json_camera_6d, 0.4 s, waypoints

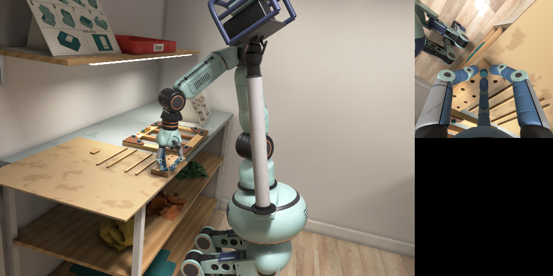R -151 106 1216, -11 95 30, -99 -12 0, 23, tips 0 -20 147, 18 10 147, -17 10 147. Base. Camera 534, 12 -95 -31
{"arm": {"position": [-0.151, 0.106, 1.216], "rotation": [-0.036, 0.303, -0.952, -0.993, -0.120, -0.001], "gripper": 0.023, "thumb": [0.000, -0.020, 0.147], "index": [0.018, 0.010, 0.147], "middle": [-0.017, 0.010, 0.147]}, "base": [0.000, 0.000, 0.000]}

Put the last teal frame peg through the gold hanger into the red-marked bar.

{"arm": {"position": [-0.152, 0.107, 1.217], "rotation": [-0.035, 0.301, -0.953, -0.993, -0.119, -0.001], "gripper": 0.015, "thumb": [0.000, -0.014, 0.147], "index": [0.018, 0.010, 0.147], "middle": [-0.012, 0.007, 0.147]}, "base": [0.000, 0.000, 0.000]}
